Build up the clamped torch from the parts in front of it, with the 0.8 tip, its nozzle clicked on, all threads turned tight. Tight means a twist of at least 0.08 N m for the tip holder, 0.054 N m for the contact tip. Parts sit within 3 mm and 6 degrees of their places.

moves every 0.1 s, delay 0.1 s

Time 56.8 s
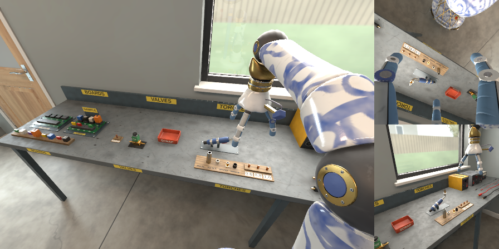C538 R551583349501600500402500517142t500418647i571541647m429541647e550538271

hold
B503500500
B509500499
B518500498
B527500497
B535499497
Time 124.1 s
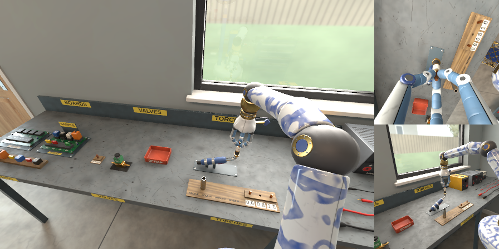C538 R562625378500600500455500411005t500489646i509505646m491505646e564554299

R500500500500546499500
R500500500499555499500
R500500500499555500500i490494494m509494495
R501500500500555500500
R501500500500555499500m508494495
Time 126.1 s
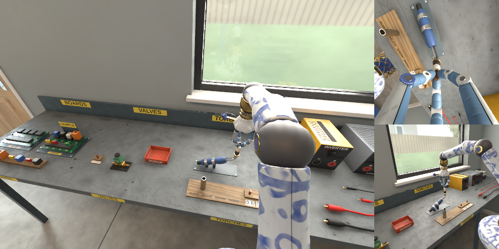C538 R562625378500600499595500530005t500489646i509505646m491505646e544553301

R500500500500556500500
R499500500501556499500
R499500500500555499500
R500500500500555499500
R500500500500555499500
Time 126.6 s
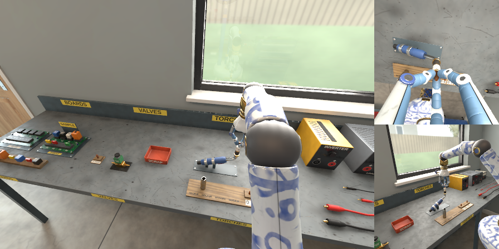C538 R562625378499600499574500433005t500489646i509505646m491505646e539554302

R500500500500556499500
R500500500500552499500t500506497i493496496m506495496
R500500500500533499500t500502499i497499499m502498499
Rt500499500i501500500m499500500
Rt500499500i501501500m499501500
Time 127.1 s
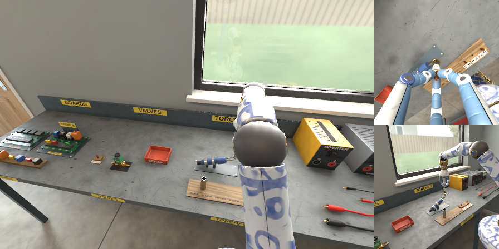C538 R562625378500600499503499400006t500488646i510505647m491505647e536555303

Rt500498500i502501500m498501500
Rt500498500i502501500m498501500
Rt500496500i503502500m497502500
R500500500t500498500i503502500m496502500
Rt500498500
Rm498501500
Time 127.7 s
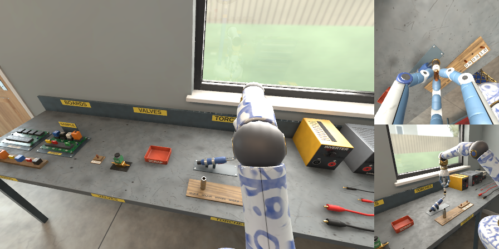C538 R562626378500600499503499400016t500484646i514508647m486508647e536555303

R500500500501497500500
R500500500500477501500
R500499500500456501500
R500500500500446501500
R500500499500445501500
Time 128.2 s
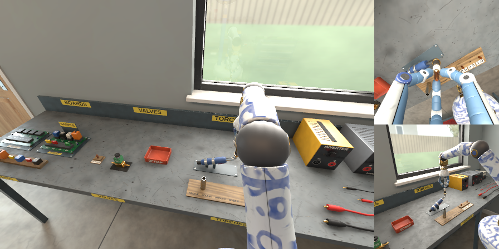C538 R562626378500600499554500416017t500483646i514508647m485508647e538554302

R501499500500444501500
R501499500500444501500
R500500500500443501500
R500500500500445501500
R500500500500444501500
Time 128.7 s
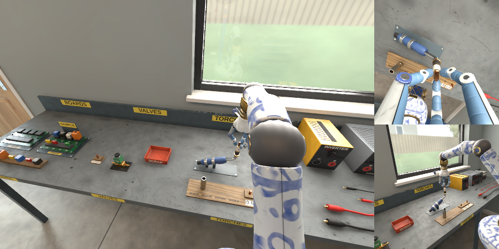C538 R562626378500600499600500494017t500483646i514508647m485508647e544553301

R500500500500444501500
R500500500500444501500
R500499500500444501500
R500499500501444501500
R500500500501444501500
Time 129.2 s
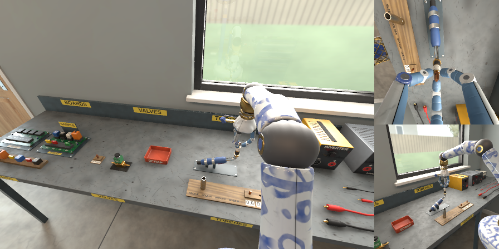C538 R562625378500600499556501583017t500483646i514508647m485508647e549552300

R500500500500444501500
R500500500500444500500
R500500500500444500500
R500500499500444501500
R500500500500444501500
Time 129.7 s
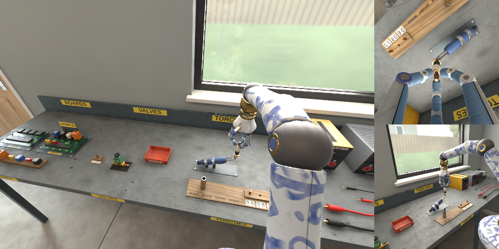C538 R562626378500600500456500590017t500483646i514508647m485508647e554552299

R500500500500444501500
R500500500500444500500
R501500500500445500500
R500499500501444501500
R500499500501444501500
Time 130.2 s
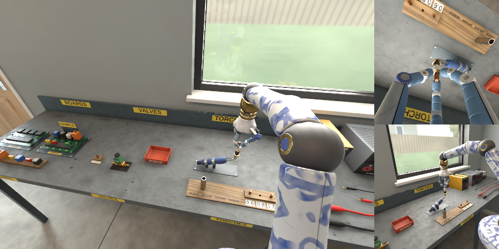C538 R562626378500600499400500507017t500483646i514508647m485508647e559553299

R500500500500444501500
R500500500500444500500t500502500i497498500m503499500
R500500500501445501500t500504500i495497500m505498500
R500499499501448501500m505497500
R501500500500467500500t500504501i495497500m505497500
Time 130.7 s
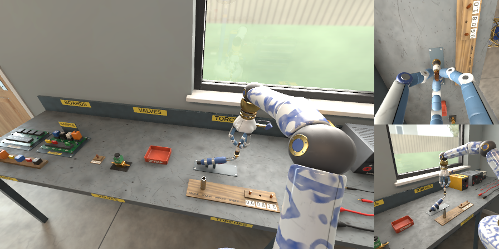C538 R562626378499600500443500418012t500486646i512507647m488507647e564554299

R500500500500487500500t500504501i495497500m505497500
R500500500500498500500t500505500i499500499m501499499
R500500500t500502499i496498498m504498498
R500501500500504500500t500505496i492495495m508496495
R500500500500523500500t500508495i488493493m512493493
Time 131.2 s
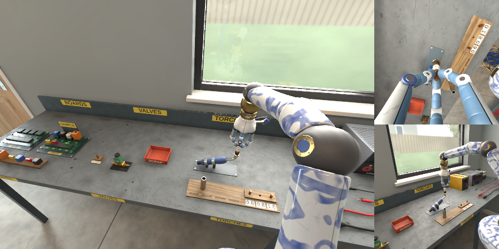C538 R562626378500600500459499409006t500489647i509506647m490506647e564555299

R500500500500544500500
R500500500500554499500
R500499500499556499500t500507497m510493494
R500500500499557499500
R500500500500557499500
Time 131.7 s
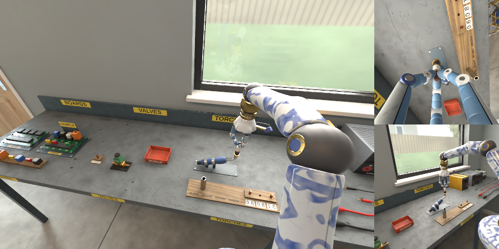C538 R562626378500600499405500469005t500489646i509505647m491506647e559553299

R500500500500556499500
R500500500500556500500
R500500500500555500500
R500500500499556499500
R500500500499556499500
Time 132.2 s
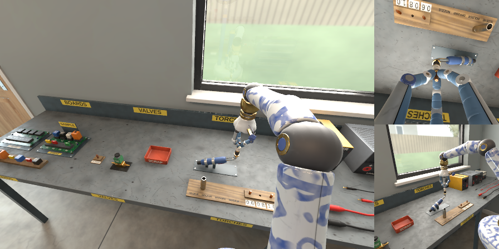C538 R562626378500600499433500575005t500489647i509505647m491506647e554553299

R500500500500556500500
R500500500500556499500
R501500500500556499500i489496494
R500500500500557499500
R500500500500556500500
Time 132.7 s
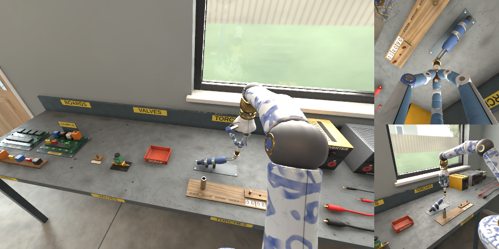C538 R562626378500600500531500595005t500489647i509505647m491506647e549552300

R500500500500556500500
R500500500500556499500
R500500500500556499500
R500500499500556499500
R500500499500555499500
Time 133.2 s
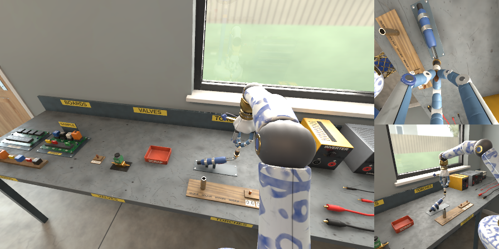C538 R562626378500600500595500530005t500489647i509505647m491506647e544553301

R500500500500555499500
R500500500500556499500
R500500500500556499500
R500500500500556499500
R500500500500556499500
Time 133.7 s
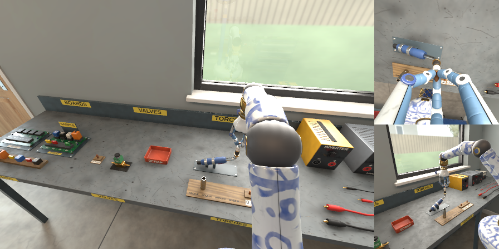C538 R562626378500600499575500434005t500489647i509505647m491506647e539554302

R500500500500557499500
R500500500500552499500t500506497i491497496m507494496
R500500500500532499500t500502499i497499499m502498499
R500500500500512500500t500499500i501500500m499500500
Ri501501500m499501500
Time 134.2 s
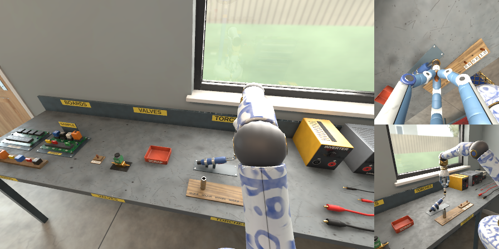C538 R562626378500600499503499400006t500489647i509505647m490506647e536555303

Rt500498500i501501500m499501500
Rt500497500i502501500m498501500
Rt500495500i505503500m496502500
hold
Ri503502500
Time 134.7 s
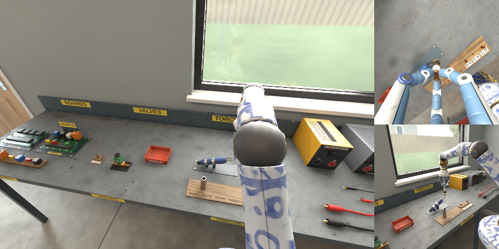C538 R562626378500600499503499400016t500484647i514508647m487508647e536555303

hold
R500499500500496500500
R500499500500477500500
R500500499500456500500
R500500499500446501500
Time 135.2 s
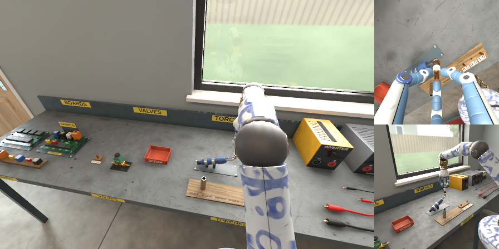C538 R562626378500600499536499407018t500483647i515509647m486509647e538554302

R500500500500445501500
R501499500500445501500
R500500500500444501500
R500500500500444501500
R500500500500444501500
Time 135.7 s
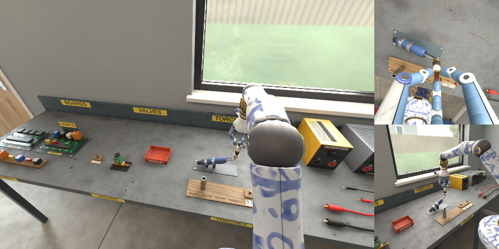C538 R562626378500600499599500483018t500483647i515509647m486509647e543553301

R500499500500444501500
R500499500500444501500
R500500500500444501500
R501500500500444501500
R501500500500444501500
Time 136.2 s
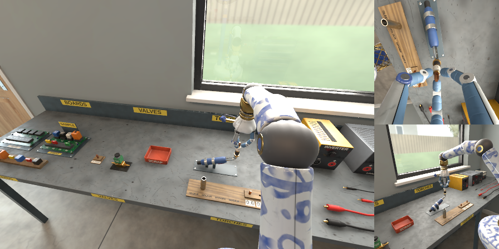C538 R562626378500600500555500583018t500483647i515509647m485509647e548552300

R500500500500444501500
R500500500500444501500
R500500500500444500500
R500500500500444500500
R500500499500444501500
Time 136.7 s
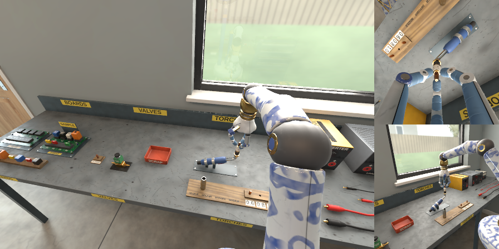C538 R562626378500600500465500594018t500483647i515509647m486509647e553552299

R500500499500444501500
R500499500500444501500
R500499500500444501500
R500500500500444501500
R500500500501444500500
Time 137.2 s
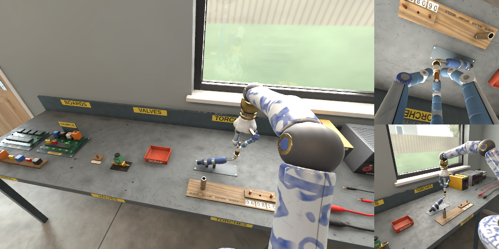C538 R562626378500600499400500506018t500483647i515509647m485509647e558553299

R500500500501445500500
R500499500500445501500
R500500500500444501500t500503500i496498500m503497500
R500500500501444501500t500506500i494497500m505496500
R500499500501447501500i494497499m505496499
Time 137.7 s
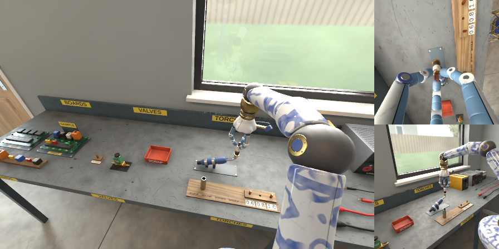C538 R562626378500600500436499423013t500485647i513507647m487507647e563554299

R500499500500468500500t500506500i494497499m506497499
R500500500500488500500t500506499m506497499
Rt500502499i498498499m503499499
Rt500504497i493495496m507497496
R500501500500504500500t500505497i492495495m508496495
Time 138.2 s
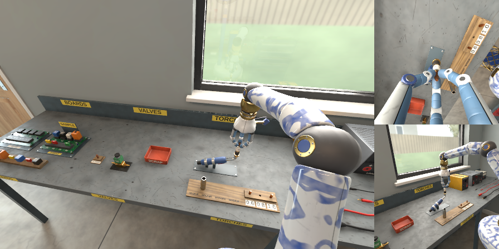C538 R562626378500600499460499408006t500489647i510506647m490505647e565555299

R500500500500523500500t500506497
R500500500500544499500
R500500500499554499500i492496495
R500500500499556499500t500506497i491495495m508495495
R500500500500557499500t500507496i490495494m509494494
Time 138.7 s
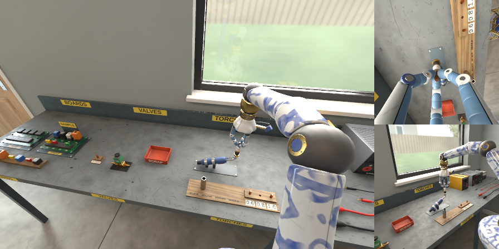C538 R562626378500600499405500469005t500489647i510505647m491505647e561554299

R500500500500556499500i489495494
R500500500500556500500
R500500500500556500500
R500500500500556499500
R500500500499556499500
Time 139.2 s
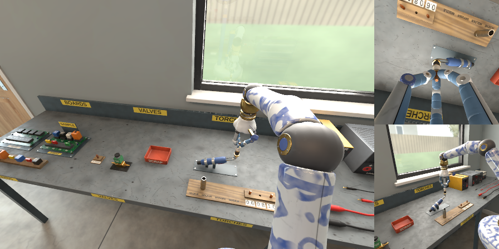C538 R562626378500600500419500559005t500489646i509505647m491505646e555553299

R500500500499556500500
R500500500500556500500
R500500500500556499500
R500500500500556499500
R500500500500556499500
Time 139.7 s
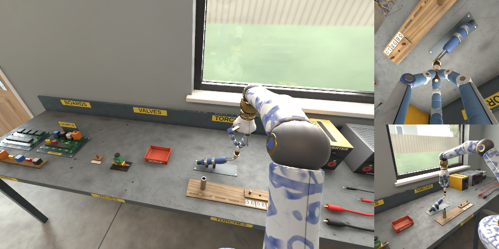C538 R562626378500600500510500599005t500489646i509505646m491505646e550552300

R500500500500556499500
R500500500500556499500
R500500500500556500500
R500500500500556500500
R500500500500556499500
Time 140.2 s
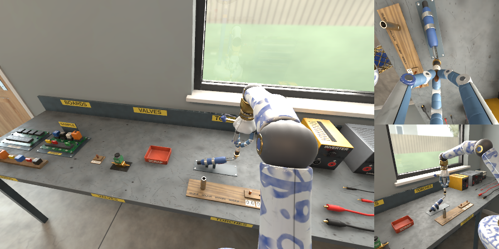C538 R562626378499600500595501532005t500489646i509505646m491505646e546553301

R500500500500556499500
R500500500500556499500
R500500500500556499500
R500500500500557499500
R500500500500556499500
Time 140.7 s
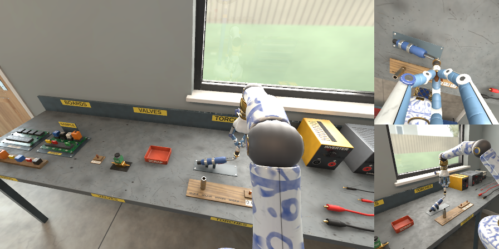C538 R562626378500600499581500442005t500489646i509505646m491505646e541554302

R500500500500556499500
R500499500500556499500
R500499500500552499500t500506497i492497496m507496496
R500500500500532499500t500502499i497499499m502499499
R500500500500512500500t500499500i501500500m499500500
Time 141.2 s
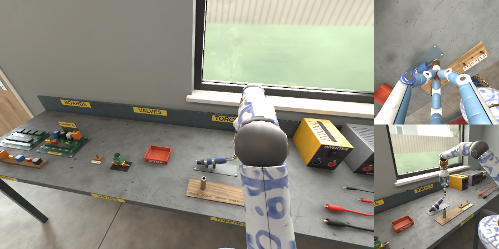C538 R562626378500600499505499400006t500489646i509506647m490505646e536555303

Rt500498500i501500500m499500500
Rt500498500i502501500m498501500
Rt500498500m498501500
Rt500496500i503502500m497502500
Rt500497500i503502500m497502500
hold
